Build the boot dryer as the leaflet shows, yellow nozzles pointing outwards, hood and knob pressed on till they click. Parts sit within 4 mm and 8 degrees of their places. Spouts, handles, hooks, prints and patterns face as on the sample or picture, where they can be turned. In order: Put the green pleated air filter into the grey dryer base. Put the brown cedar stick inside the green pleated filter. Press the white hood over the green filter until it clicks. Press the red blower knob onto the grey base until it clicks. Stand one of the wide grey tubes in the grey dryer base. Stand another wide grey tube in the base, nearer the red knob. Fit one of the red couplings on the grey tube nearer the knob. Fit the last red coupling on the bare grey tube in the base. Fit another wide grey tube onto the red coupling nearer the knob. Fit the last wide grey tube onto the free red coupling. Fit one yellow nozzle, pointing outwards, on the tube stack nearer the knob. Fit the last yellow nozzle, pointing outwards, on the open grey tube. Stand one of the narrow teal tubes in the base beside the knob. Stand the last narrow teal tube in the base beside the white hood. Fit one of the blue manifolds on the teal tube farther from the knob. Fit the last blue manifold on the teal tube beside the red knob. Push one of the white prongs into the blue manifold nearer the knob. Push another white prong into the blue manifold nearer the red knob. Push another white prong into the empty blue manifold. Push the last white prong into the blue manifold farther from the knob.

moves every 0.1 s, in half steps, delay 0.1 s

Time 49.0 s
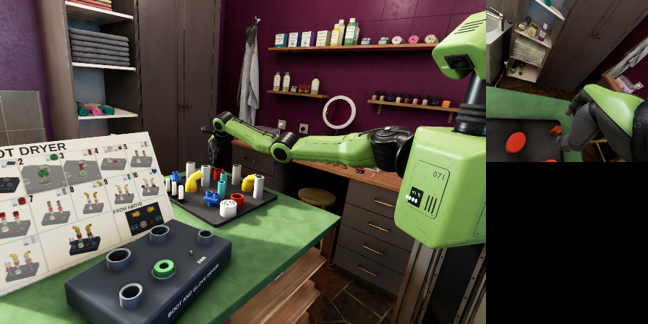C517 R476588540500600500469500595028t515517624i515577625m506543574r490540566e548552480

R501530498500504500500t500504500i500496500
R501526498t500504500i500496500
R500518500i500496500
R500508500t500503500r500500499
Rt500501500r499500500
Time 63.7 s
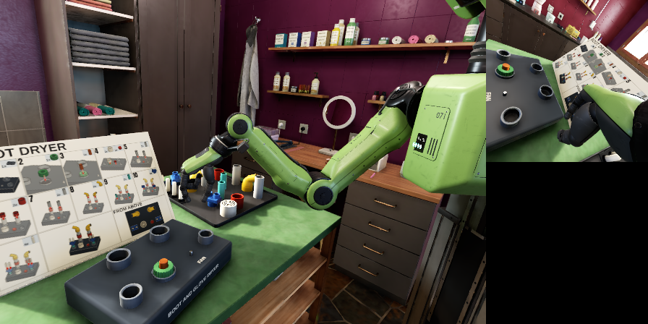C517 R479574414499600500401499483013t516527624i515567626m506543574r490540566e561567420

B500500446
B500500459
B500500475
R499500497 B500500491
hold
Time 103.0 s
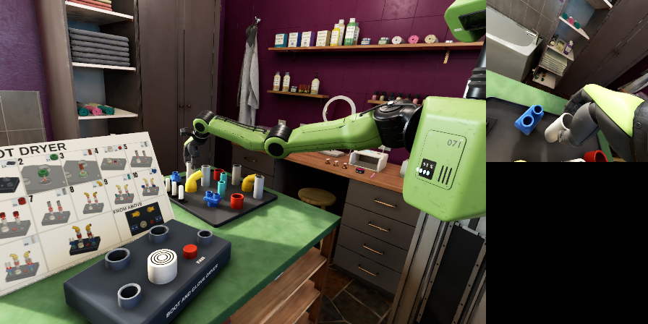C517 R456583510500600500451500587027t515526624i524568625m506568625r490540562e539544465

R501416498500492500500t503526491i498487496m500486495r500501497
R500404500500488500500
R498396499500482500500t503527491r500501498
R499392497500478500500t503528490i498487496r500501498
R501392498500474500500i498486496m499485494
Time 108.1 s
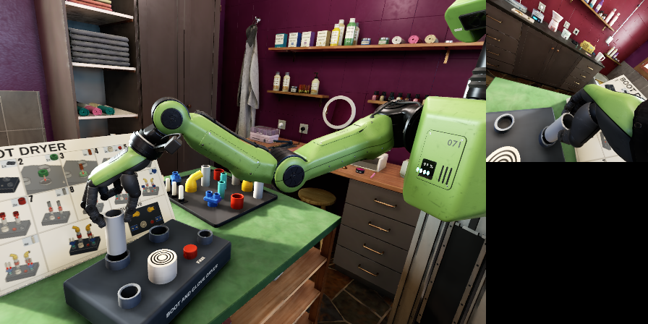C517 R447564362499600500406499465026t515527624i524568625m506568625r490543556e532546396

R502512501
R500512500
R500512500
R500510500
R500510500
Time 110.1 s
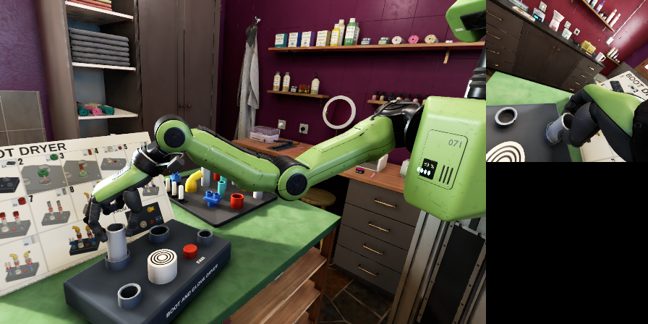C517 R447572362498600500406498465026t515527624i523568625m505568625r490543556e534551396

R500506500
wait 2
R500506500t501516496i499492498m501492498
R500504500t500499500i500499500m500499500
Rt500499500i500502500m500501500
Rt500498500i500503500m499503500
Rt500497500i500504500m500504500
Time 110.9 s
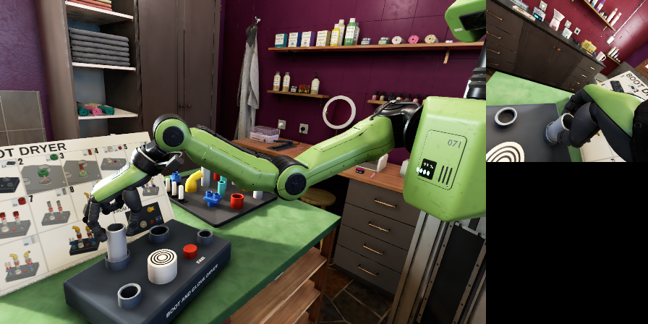C517 R447572362498600500406498465030t515524625i524569625m505569625r490543556e534550396

Rt500491500i500508500m500508500r500499502
Rt500492500i500506500m501506500r500499505
Rt500495500i500503500m501503500r500499506
R500498500t500499500r500499506
R500492500r500499505e500492500
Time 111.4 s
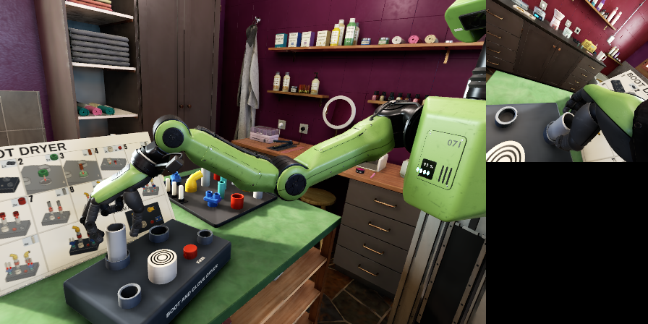C517 R447572362499600500406499465045t515516625i524577625m505577625r490542560e534551396

R500478500t500501500r500499504e500478500
R500462500e500462500
R500452500e500454500
R500444500e498448499
R500446500e498450499
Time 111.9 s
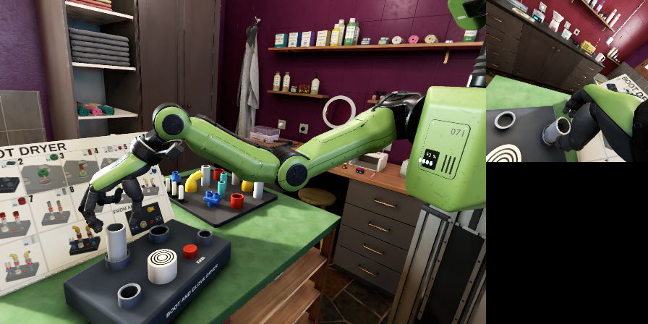C517 R447565362498600500406499465044t515517625i524576625m506576625r490540566e534544396

R500452500e500454500
R503458499e500458500
R501456498e500456500
R500456500e500456500
R500458500e500456500
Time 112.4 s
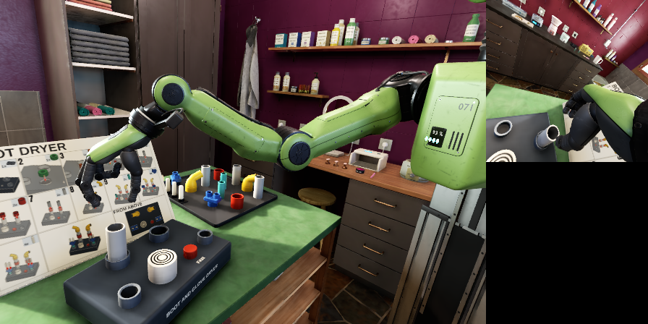C517 R448552362499600500406499465044t515517625i524576625m506576625r490540566e533531396

R500460500e500458500
R500464500e500460500
R500476500e502470501
hold
hold
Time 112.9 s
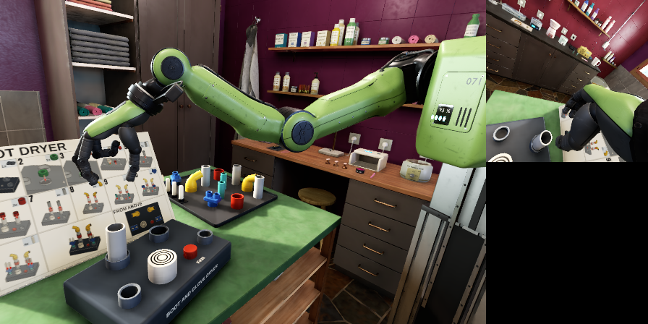C517 R447542362498600500406499465044t515517625i524576625m506576625r490540566e534521396

R500500500
hold
hold
R512506503501500498500t500498500i500503500m501503500
R522518506
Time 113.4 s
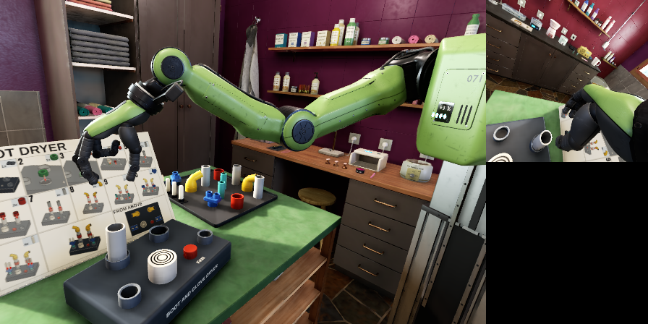C517 R448542362499600500406499465044t515517625i524576625m506576625r490540566e534521396

R531530509499500497500m500502500
R539534512
R548542515
R558550517
R565554521
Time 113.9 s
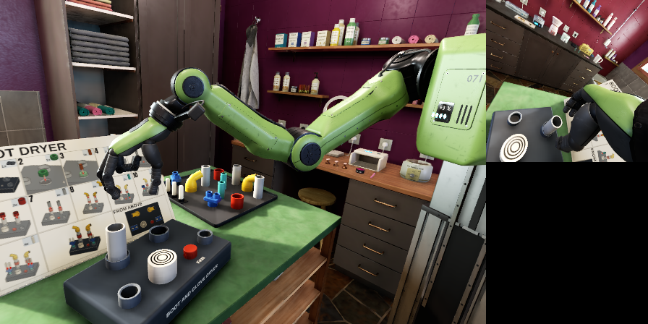C517 R458551365500600500406500465049t514515625i524579625m506579625r490540566e540533398

R571554524
R574554525
R576554526501498498500
R574550525
R571546524
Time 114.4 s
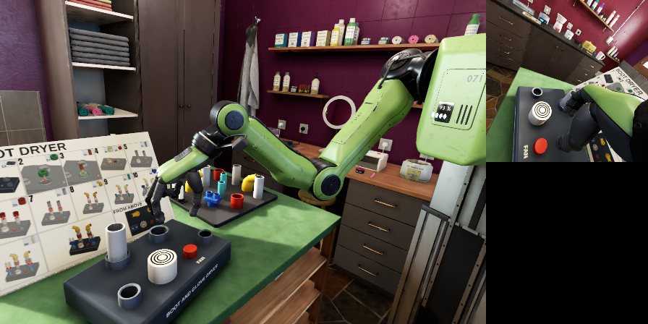C517 R477566372500600500407500464049t514515625i524579625m506579625r490540566e556552403

R559538520502500496500
R544530515503498495500
R525516508
R508506502
hold
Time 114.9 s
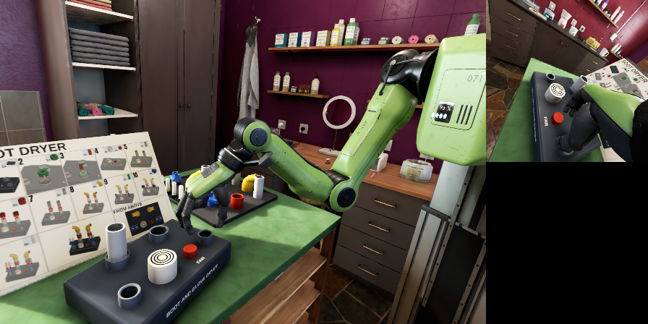C517 R489573376502600501407502463049t514515625i524579625m506579625r490540566e569561407

hold
hold
B500500494
B500500484
B500500471
R501500503 B500500460
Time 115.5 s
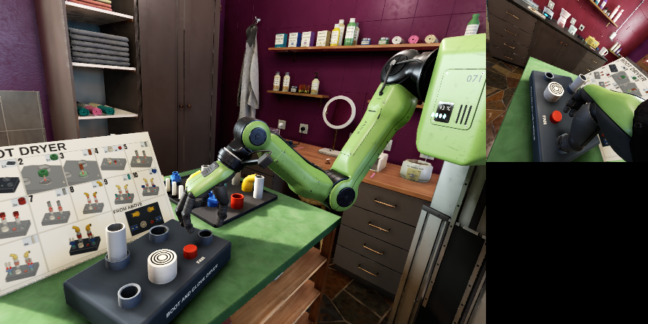C517 R489573378502600501406503465049t514515625i524579625m506579625r490540566e569561408

B500500449
R501500503500502500500 B500500440
B500500433
B500500427
B500500423
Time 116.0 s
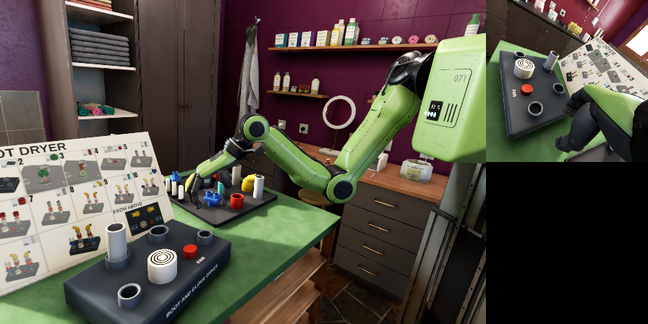C517 R490573408502600501401503484049t514515625i524579625m506579625r490540566e574561421

B500500420
B500500420
B500500420
B500500423
B500500428
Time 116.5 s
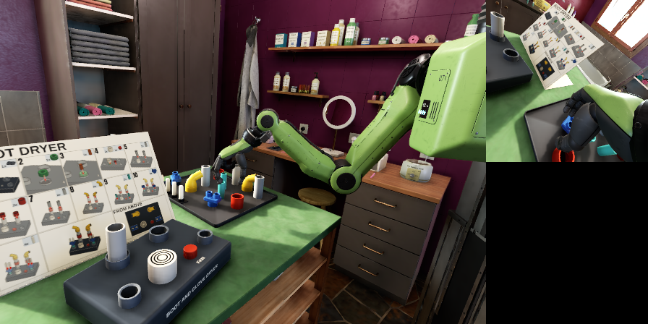C517 R501573449503600500401503513049t514515625i524579625m506579625r490540566e586561438

B500500435
B500500443
B500500453
B500500463
B500500474
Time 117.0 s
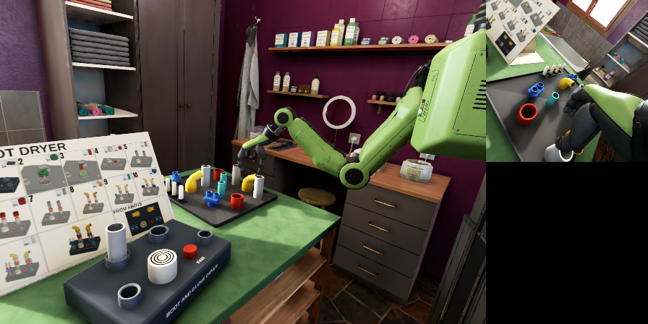C517 R519573478502600499407502535049t514515625i524579625m506579625r490540566e599561449

R498500499 B500500486
R497500496500498500500
hold
R500500500500500500500
hold
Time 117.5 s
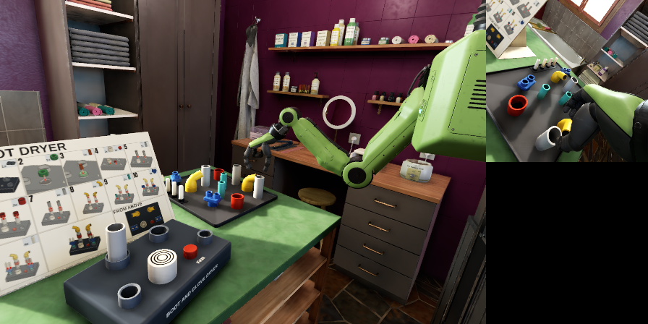C517 R523573484502600499408502539049t514515625i524579625m506579625r490540566e602561450

hold
hold
hold
R509510495501500503500
R518520491502502505500
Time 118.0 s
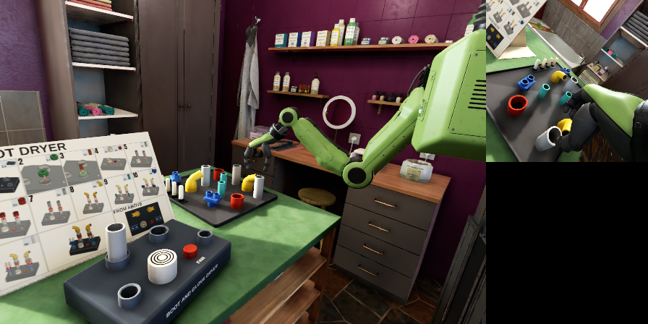C517 R523574484502600499408502540049t514515625i524579625m506579625r490540566e602561450

R519530489
R512534493
R504534495
R501532498
R500524500
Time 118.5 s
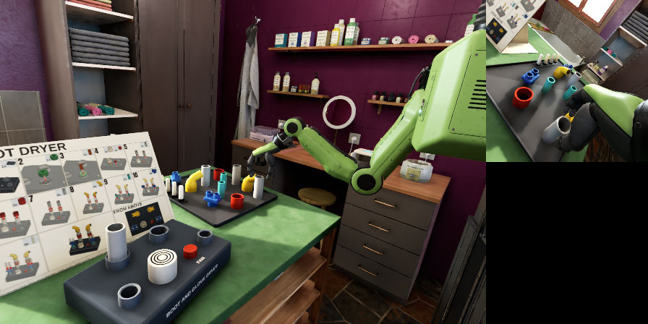C517 R526582482500600500408500540049t514515625i524579625m506579625r490540566e608565447

R500518500
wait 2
R500500500
hold
Rt501505500i500496500m500496500
Rt501506500i500495500m500495500
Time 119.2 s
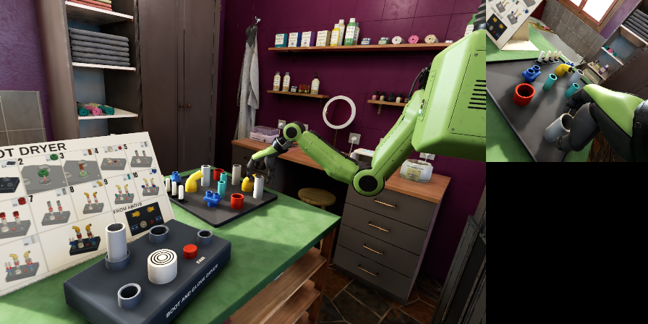C517 R527585482500600500409500540049t514515625i524579625m506579625r490540566e610566446

R498500499i500495500m500495500
Rt500505500i500495500m500495500
Rt500504500i500495500m500495500
Rt500504500i500496500m500495500
Rt500505500i500496500m500495500
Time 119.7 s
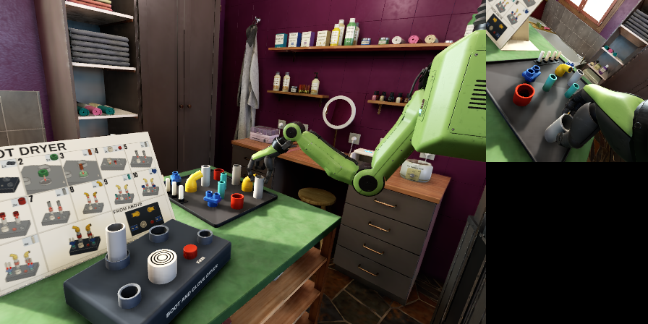C517 R526585482500600500408500540034t515522625i524571625m506571625r490540566e610566446

Rt500505500i500495500m500495500
Rt500501500i499500500m500499500
Rt501513497i499495499m500494498r500500499
Rt502526492i499490497m500489495r500500497
Rt503534487i499484495m500484493
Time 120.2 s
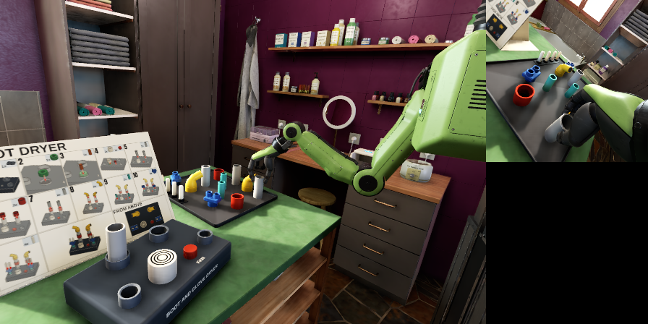C517 R526585482500600500408500540029t515524625i523569625m506568626r490540566e610566446

Rr500500497
R500496500i497483495m499483493r500500497
R500478500
R500456500r500500497
R498434499500500500500
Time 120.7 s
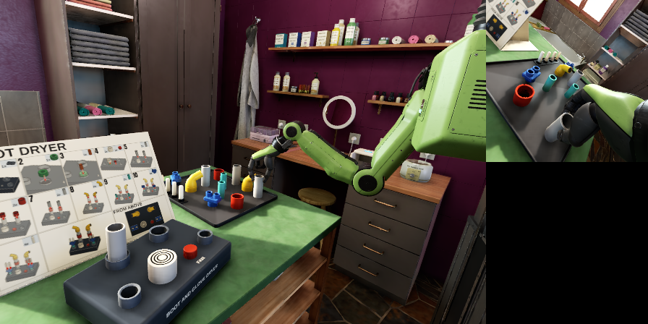C517 R526583482500600500408500540026t516527624i524568625m505568625r490540561e609565447

R491420500500498500500i498483495r500501497
R470416503500496500500
R445418504500492500500
R425426503500490500500r500501499
R413438504500488500500
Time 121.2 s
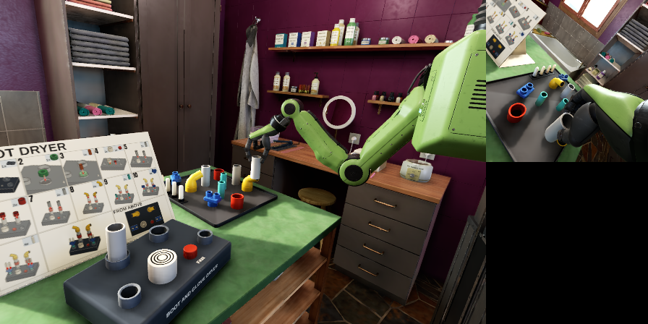C517 R520563483500600500407500538026t516527624i524568625m505568625r490541557e597558451

R408454502500488500500
R409468500500490500500t502531488r500501499
R414490498501490503500
R424508496501492503500
R441524493500494500500
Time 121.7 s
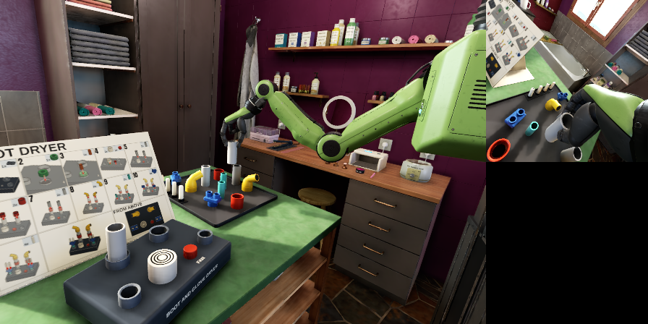C517 R497553483500600500404500528026t516527624i524568625m505568625r490543556e578541455

R460528491500494500500
R478522494
hold
hold
hold
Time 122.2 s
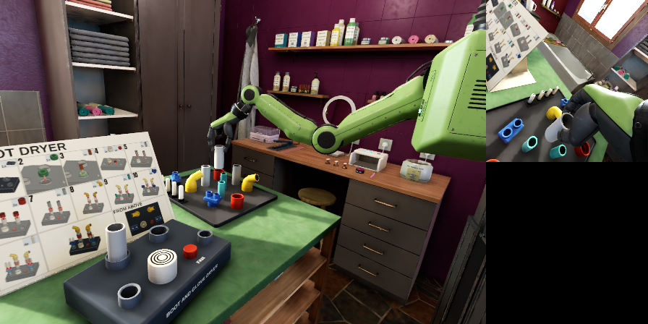C517 R488558482501600500403501524026t516527624i524568625m505568625r490543556e574536454

hold
hold
R500502500
hold
hold
Rt501531488
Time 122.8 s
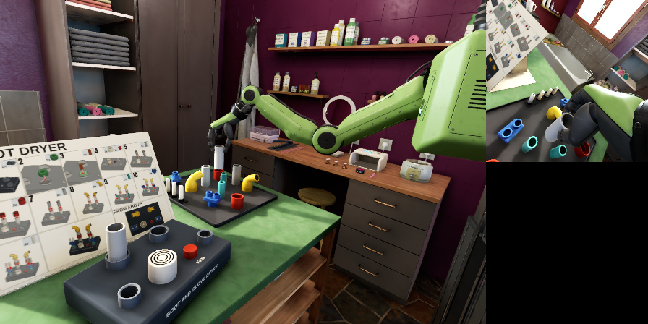C517 R488558482500600500403500524026t516527624i524568625m505568625r490543556e574537454

hold
hold
B500500503
B500500513
B500500527
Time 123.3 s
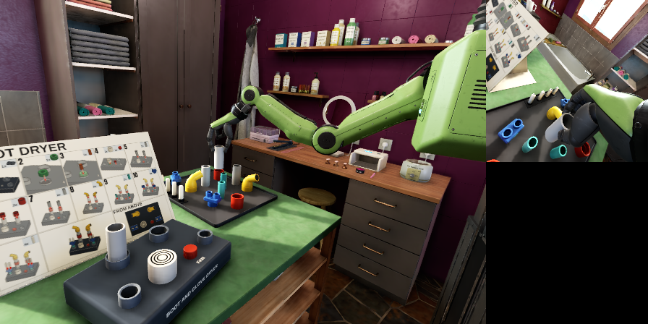C517 R487558482500600500403500524026t515527624i524568625m505568625r490543556e574537454

R499500497 B500500542
R497500496 B500500554
R497500496 B500500564
B500500571
B500500575
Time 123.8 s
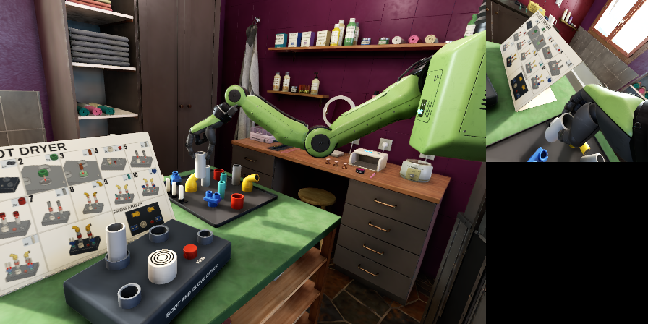C517 R473558452500600500400500506026t515527624i524568625m505568625r490543556e565537443

B500500576
R501498498 B500500574
B500500570
B500500563
R502500501 B500500554
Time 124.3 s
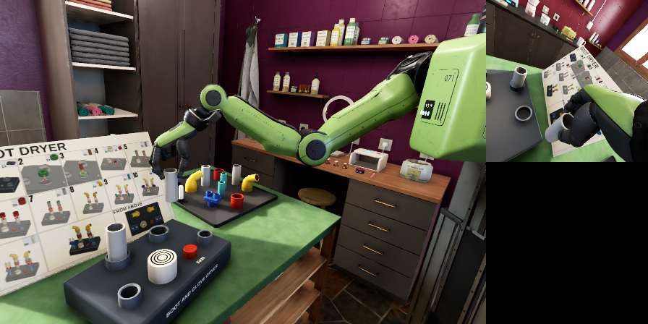C517 R461558406500600500402500479026t515527624i524568625m505568625r490543556e552537421

B500500542
R501500503 B500500529
B500500514
R500500504
hold
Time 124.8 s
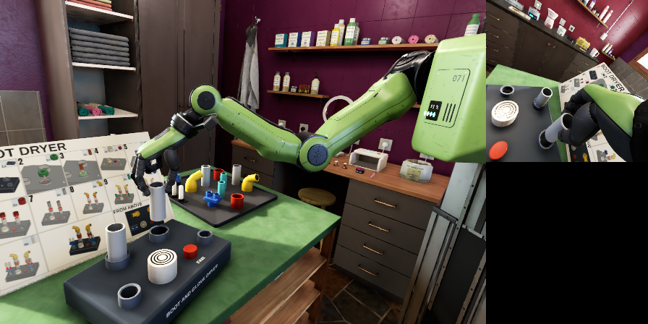C517 R461558386500600500405500468026t515527624i524568625m505568625r490543556e549537409

hold
hold
hold
R502508501497502501500
R501516503497504501500
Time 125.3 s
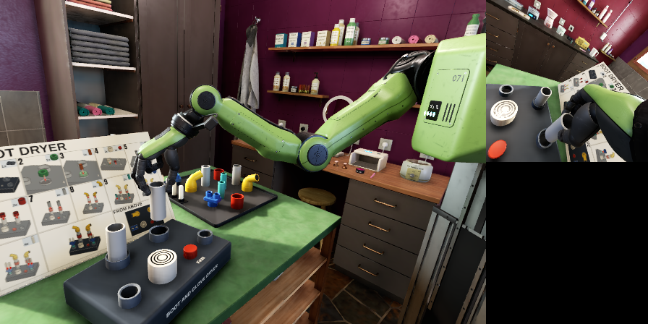C517 R461558386500600500405500468026t515527624i524568625m505568625r490543556e549537410

R501524503497504501500
R500526500
R500524500
R500518500
hold
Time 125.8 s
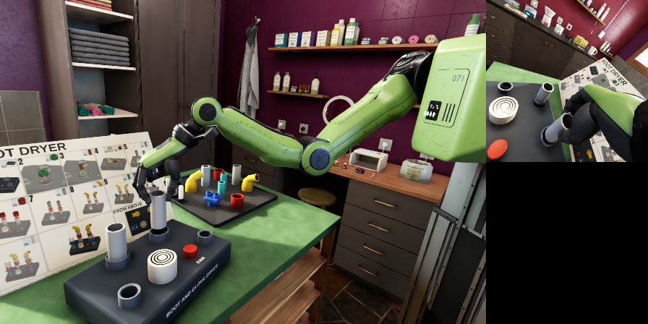C517 R461564387499600499404499470026t515527624i524568625m505568625r490543556e551540410

hold
R500498500
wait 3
R500500500
hold
R501504498
R501508498
R500510500
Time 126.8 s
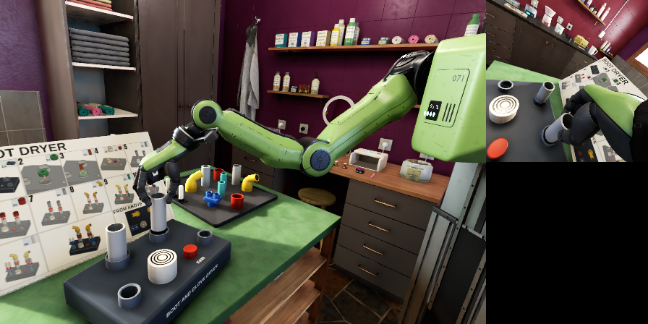C517 R461565387500600499405499470026t515527624i524568625m505568625r490543556e551540410

R500510500
R500512500t503531488i498482494
R500512500
R500514500
R500516500
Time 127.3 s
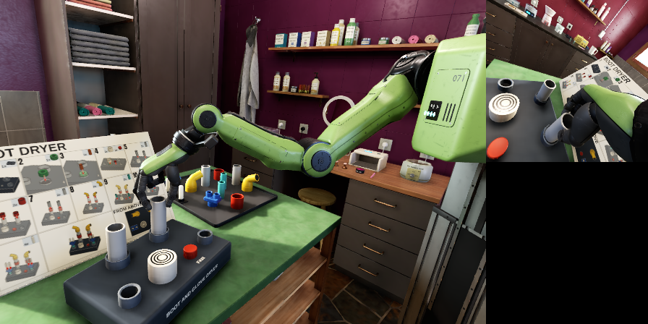C517 R461567387499600498404499470026t515527624i524568625m505568625r490543556e552541410

R500520500
R500522500
R500524500
R500526500
R502530501
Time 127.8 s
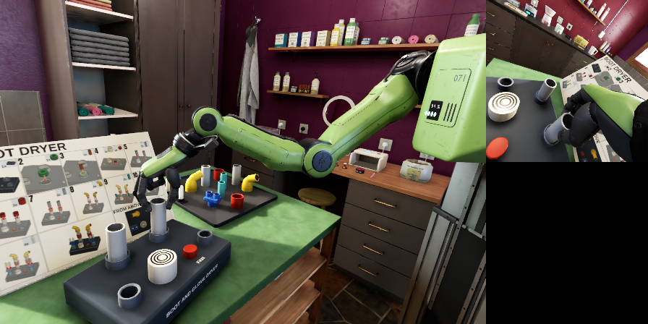C517 R461569387498600498404498470026t515526624i524567625m505567625r490543556e552541410

R502532501
R502532501
R502532501
hold
R502520501
